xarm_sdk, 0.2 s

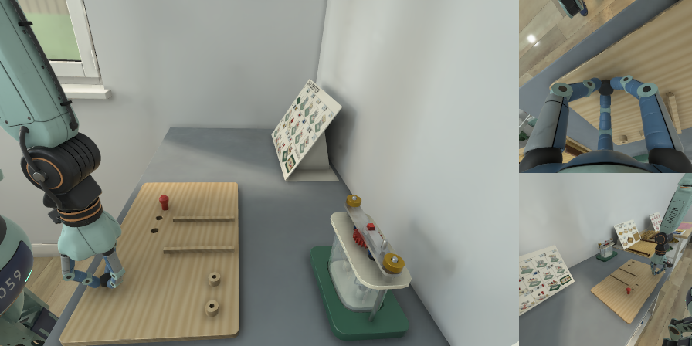R 300 -39 42, 1 0 -100, 88 47 1, 17, tips 0 -16 146, 15 8 146, -15 8 146. Base. Camera 547 -424 492, 9 86 -49, 100 -8 4
arm.set_servo_cartesian([300.1, -38.5, 41.8, 179.6, 0.2, 118.3])
arm.set_gripper_position(104)
arm.move_thumb(0.0, -15.8, 145.6)
arm.move_index(14.7, 8.3, 145.8)
arm.move_middle(-15.1, 8.5, 146.1)
base.move(0.0, 0.0, 0.0)

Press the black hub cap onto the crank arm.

arm.set_servo_cartesian([331.4, -39.1, 67.7, 179.7, 0.2, 118.2])
arm.set_gripper_position(15)
arm.move_thumb(0.0, 2.7, 135.0)
arm.move_index(-9.1, -4.7, 130.0)
arm.move_middle(9.3, -5.6, 129.2)
